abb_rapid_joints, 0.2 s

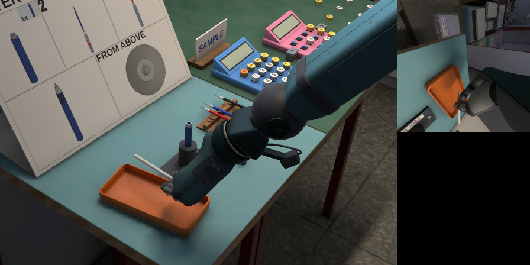R joints -28 9 132 -2 -84, 502 201 66, 71 -30 -64, 3 92 -39, 0, tips 15 39 124, 16 55 126, 6 45 64. Torso joints 489. Camera 70 752 735, 45 -63 -63, -79 -61 5
MoveAbsJ [-28.3,8.5,131.9,-2.4,-84.0], vmax, fine, tool0;
g_MoveTo 0.0;
Set_thumb [15.2,38.6,124.4];
Set_index [16.1,55.0,125.6];
Set_middle [6.3,44.9,64.4];
Set_torso [489.3];

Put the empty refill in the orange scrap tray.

MoveAbsJ [-28.3,8.8,131.5,-1.5,-85.5], vmax, fine, tool0;
Set_thumb [15.5,45.1,122.5];
Set_index [17.1,48.5,123.5];
Set_middle [6.3,44.8,64.2];
